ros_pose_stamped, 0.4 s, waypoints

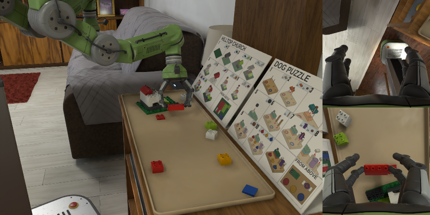R 485 -232 75, -16 -34 -93, -89 46 -1, 76, tips 19 -46 146, 18 46 146, -18 37 146, -18 -38 147. L 393 321 189, 0 0 -100, 0 -100 0, 126, tips 18 74 147, 18 -74 147, -18 -74 147, -18 74 147. Base. Camera -147 -1058 523, 52 75 -41, 83 -56 0
right_pose: {position: {x: 0.4848, y: -0.2321, z: 0.0746}, orientation: {x: 0.510, y: -0.839, z: 0.105, w: 0.161}}
right_gripper: {position: 0.0761}
right_thumb: {thumb_x: 0.0189, thumb_y: -0.0459, thumb_z: 0.1465}
right_index: {index_x: 0.0184, index_y: 0.0462, index_z: 0.1463}
right_middle: {middle_x: -0.0184, middle_y: 0.0371, middle_z: 0.1464}
right_ring: {ring_x: -0.0184, ring_y: -0.0379, ring_z: 0.1468}
left_pose: {position: {x: 0.3928, y: 0.3207, z: 0.1894}, orientation: {x: -1.000, y: 0.000, z: 0.000, w: 0.001}}
left_gripper: {position: 0.1261}
left_thumb: {thumb_x: 0.0184, thumb_y: 0.0740, thumb_z: 0.1466}
left_index: {index_x: 0.0184, index_y: -0.0741, index_z: 0.1465}
left_middle: {middle_x: -0.0184, middle_y: -0.0741, middle_z: 0.1465}
left_ring: {ring_x: -0.0184, ring_y: 0.0741, ring_z: 0.1465}
base: {forward: 0.0000, left: 0.0000, turn_left: 0.000}

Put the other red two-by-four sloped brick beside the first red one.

right_pose: {position: {x: 0.4821, y: -0.1289, z: 0.1221}, orientation: {x: 0.184, y: -0.964, z: 0.038, w: 0.187}}
right_gripper: {position: 0.0763}
right_index: {index_x: 0.0184, index_y: 0.0464, index_z: 0.1463}
right_middle: {middle_x: -0.0184, middle_y: 0.0248, middle_z: 0.1446}
right_ring: {ring_x: -0.0184, ring_y: -0.0259, ring_z: 0.1455}
left_pose: {position: {x: 0.3927, y: 0.3209, z: 0.1894}, orientation: {x: -1.000, y: 0.000, z: 0.000, w: 0.001}}
base: {forward: -0.0001, left: 0.0000, turn_left: 0.000}
